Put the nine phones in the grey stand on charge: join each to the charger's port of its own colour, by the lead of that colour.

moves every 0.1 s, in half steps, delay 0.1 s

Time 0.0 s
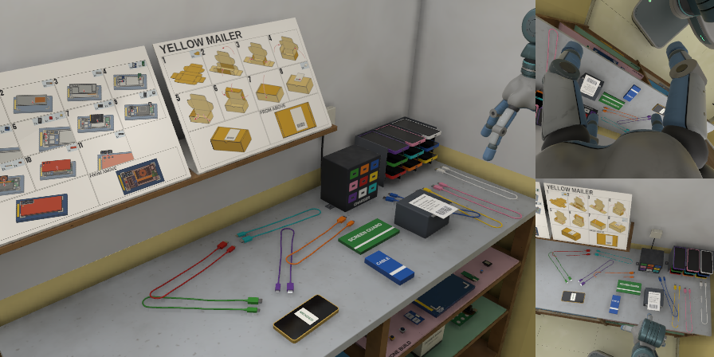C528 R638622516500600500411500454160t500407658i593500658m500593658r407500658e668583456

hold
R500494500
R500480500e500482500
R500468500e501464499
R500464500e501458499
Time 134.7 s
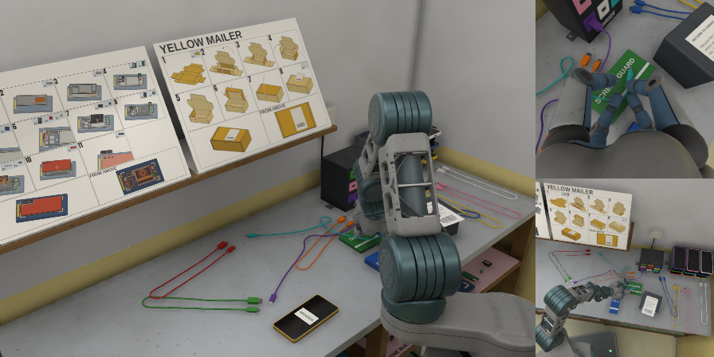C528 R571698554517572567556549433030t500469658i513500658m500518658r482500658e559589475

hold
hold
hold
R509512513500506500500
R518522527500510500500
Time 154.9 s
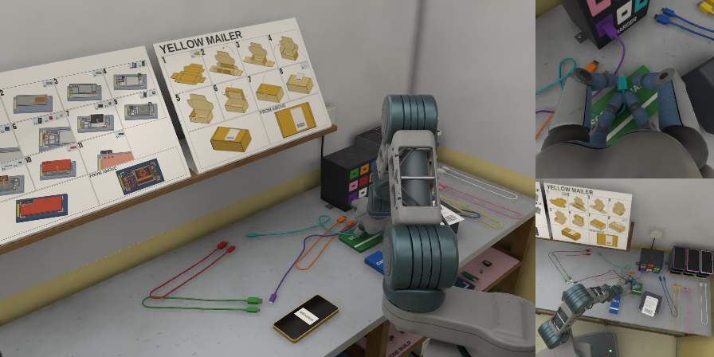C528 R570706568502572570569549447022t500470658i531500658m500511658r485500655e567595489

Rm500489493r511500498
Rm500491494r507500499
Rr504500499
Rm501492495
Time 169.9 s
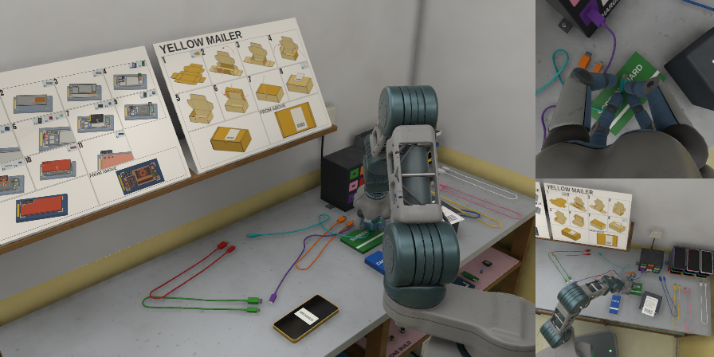C528 R571701564508588547559534427030t500469657i512500658m500518657r482500658e565590485

R490512504497490500500
R490514504497492500500
R491514502
R493510504
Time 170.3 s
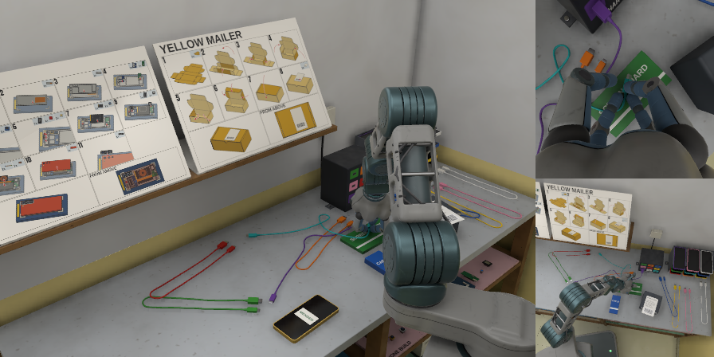C528 R569704564506588546563533429030t500469657i512500658m500518657r482500658e566591487

R493510504
R494510502
R496510501
R496510501r498500500
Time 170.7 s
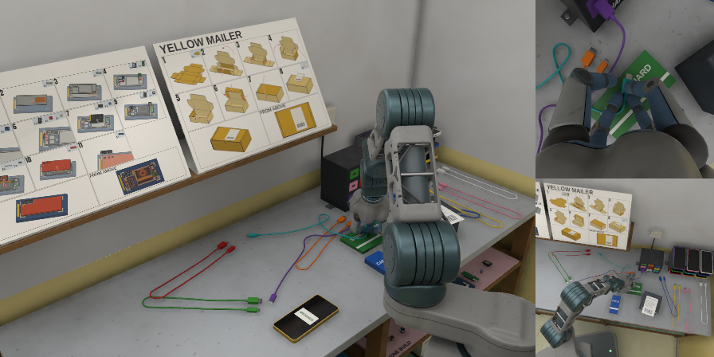C528 R568705565506588546563533430029t500469657i512500658m500517657r484500657e565592489

R499508501m500501501r496500500
Rm500503503r494500501
Rm500505503r492500501
Rm500507504r491500503
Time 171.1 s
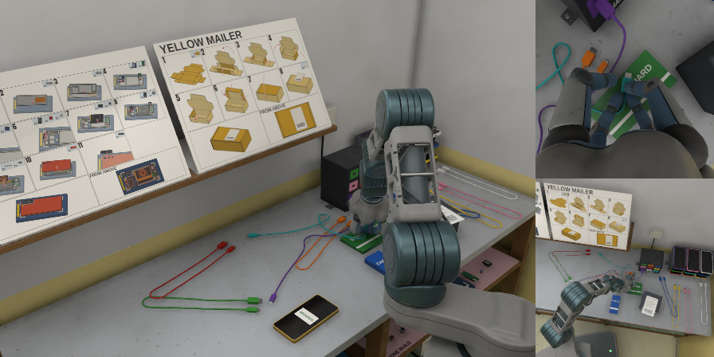C528 R568706565506588547563533430027t500469657i512500658m500516657r483500656e565592489

hold
Rm500491500r509500500
hold
Rm500491499
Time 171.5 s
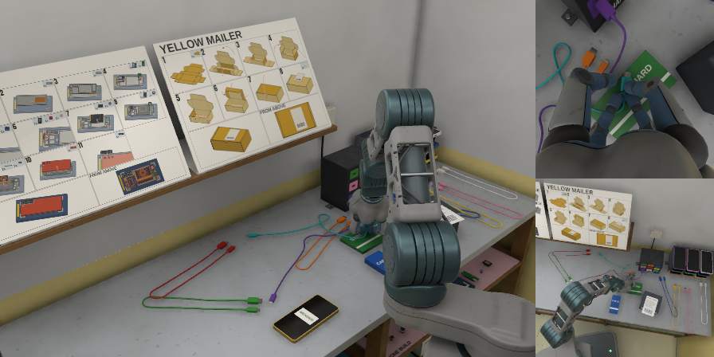C528 R568706565506588546563533430025t500469657i512500658m500513658r484500657e565592489

Rm500491499
Rm500489497
Rm500488496
hold
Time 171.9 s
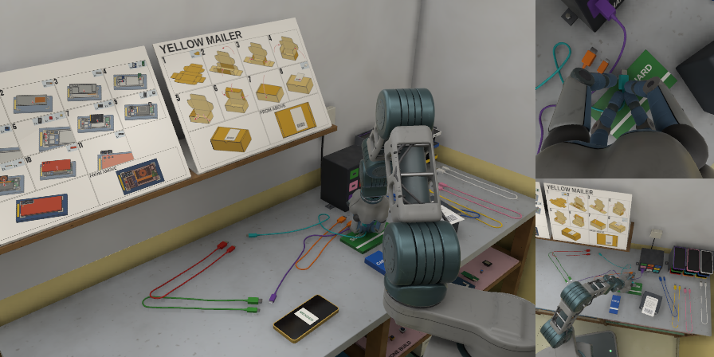C528 R568705565506588547563533430021t500469657i513500658m500510659r486500658e565592489

hold
hold
Rm500502498
Rm500508500
Rm500509500
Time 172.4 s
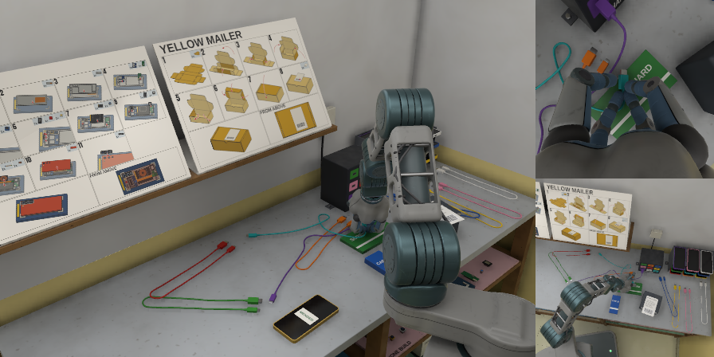C528 R568706565506588547563533430021t500469657i513500658m500510659r486500658e565592489

Rm500508500
R500506500500500500500m500504499
R500508500m500501500
R499508499m500496501
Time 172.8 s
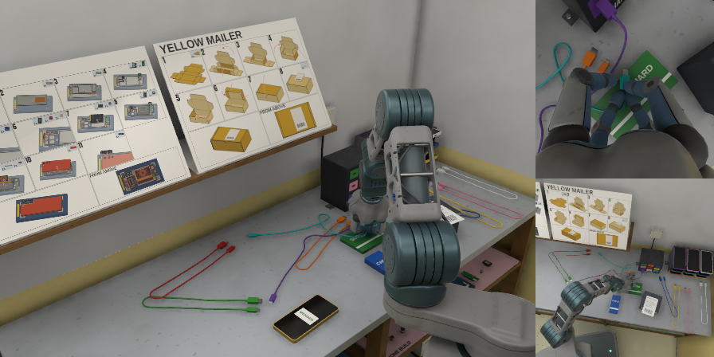C528 R567706565505588547563533430025t500469657i512500658m500514657r487500657e565592489

Ri498500499m500491499
Rm500491499
Rm500491499r504500499
Ri499500500m500491499r505500499
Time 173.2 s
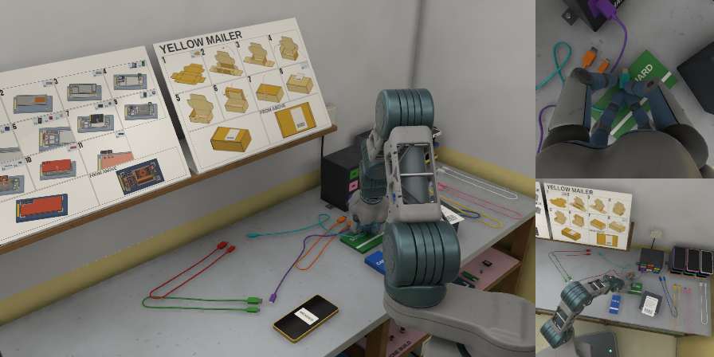C528 R567706565506588547563533430022t500469657i512500658m500511658r488500657e565592489

R499508501m500490498r506500499
Rm500491496r507500498
Rm500491495r507500498
R499502501500500500500m500495496r508500498
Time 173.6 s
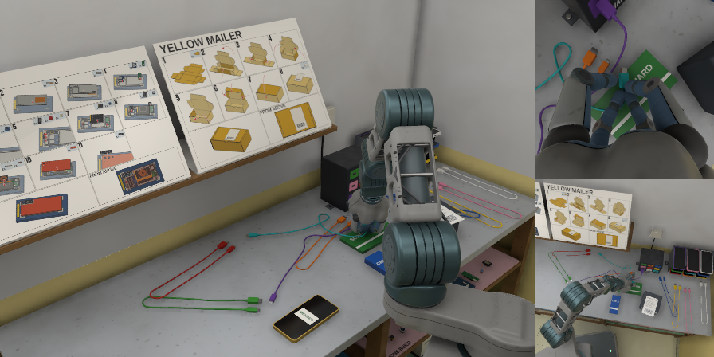C528 R567706565506588547563533430021t500469657i513500659m500509659r489500659e565592489

Rm500499497
Rm500502498
Rm500499498
R503502500
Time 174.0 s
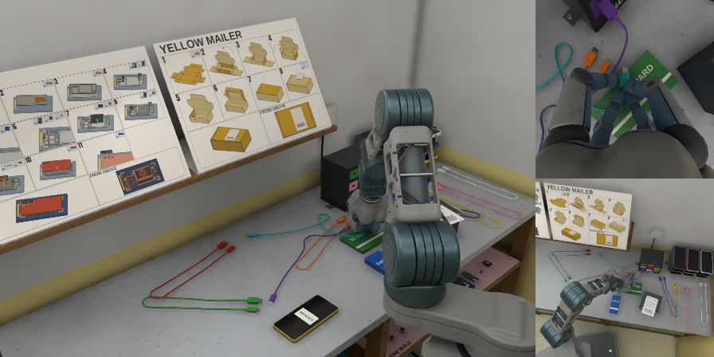C528 R567705565506588547563533430022t500469657i513500659m500511658r490500659e564592489

Ri499500499m500497499
hold
Rm500497499
hold
